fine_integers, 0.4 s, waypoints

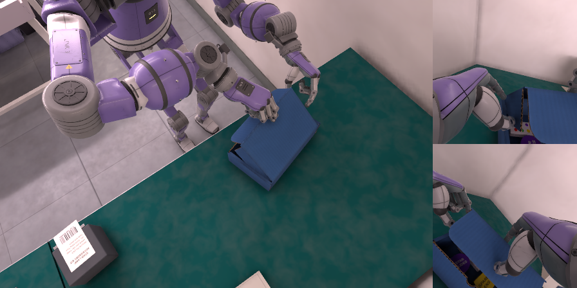R 531 -16 165, 31 2 -95, 90 32 30, 28, tips 15 17 124, 15 77 125, 7 43 74, -10 41 66. L 556 114 112, 38 -65 -66, -92 -32 -21, 24, tips 14 -20 124, 15 -75 125, 6 -43 73, -10 -40 66. Base. Camera 745 -299 830, -34 19 -92, 69 72 -10
53137,-1629,16542,16753,23488,2914,2780,1504,1727,12401,1499,7679,12545,652,4336,7430,-983,4055,6603,55632,11424,11241,20534,-16139,11029,2420,1416,-1969,12437,1504,-7488,12549,619,-4289,7323,-990,-3986,6569,0,0,0

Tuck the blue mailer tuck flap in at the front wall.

53133,-1655,16502,16758,23502,2917,2645,1514,1763,12481,1499,7479,12545,652,4338,7442,-981,4055,6612,55977,11206,10302,19781,-14765,6729,2811,1616,-1568,12437,1497,-7481,12565,618,-4306,7400,-995,-3982,6657,-2,-7,-1
